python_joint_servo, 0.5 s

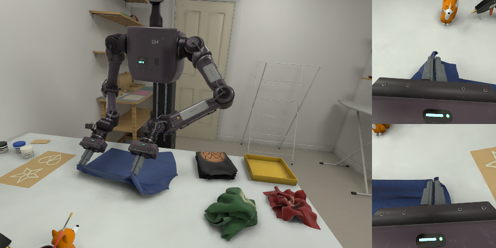R joints -13 21 -35 96 28 -25 20, 484 -157 59, 82 0 -57, 0 -100 0, 3. L joints 33 41 -88 98 34 -51 60, 533 130 115, 82 0 -57, 0 -100 0, 3. Torso joints 828. Base. Camera 1092 452 548, -91 -22 -34, -26 96 7
right.servo_j([-0.233, 0.364, -0.603, 1.669, 0.484, -0.438, 0.341])
right.gripper.move(0.003)
left.servo_j([0.580, 0.718, -1.537, 1.710, 0.597, -0.895, 1.055])
left.gripper.move(0.003)
torso.move(0.828)
base.move(0.000, 0.000, 0.000)

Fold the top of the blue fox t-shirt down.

right.servo_j([-0.237, 0.366, -0.606, 1.677, 0.490, -0.441, 0.337])
right.gripper.move(0.000)
left.servo_j([0.576, 0.729, -1.552, 1.737, 0.632, -0.907, 1.033])
left.gripper.move(0.001)
